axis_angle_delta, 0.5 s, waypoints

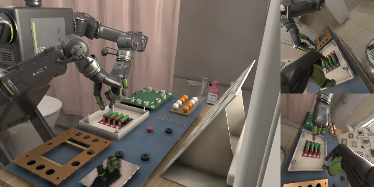R 451 -92 118, -1 -1 -100, 41 91 -1, 6, tips 15 32 124, 15 62 126, 6 44 74, -10 40 66, -22 39 59. L 394 61 90, 17 2 -98, -12 99 0, 47, tips 15 -4 124, 15 -90 126, 6 -43 74, -10 -40 65, -21 -39 58. Base. Camera 894 -661 423, -46 82 -34, 87 50 3

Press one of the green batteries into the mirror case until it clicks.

right position: 0.8 8.6 -3.4; rotation: 0.01 -0.01 1.00 22.6; gripper: 0.6; thumb: 0.0 -0.1 0.0; index: 0.0 0.0 0.0; middle: 0.0 0.0 0.0; ring: 0.0 0.0 0.0; little: 0.0 0.0 0.0
left position: 1.1 12.0 0.0; rotation: -0.08 0.30 0.95 13.4; gripper: 4.7; thumb: 0.0 0.0 0.0; middle: 0.0 0.0 0.1; little: 0.0 0.0 0.1
base: 0.0 0.0 0.0
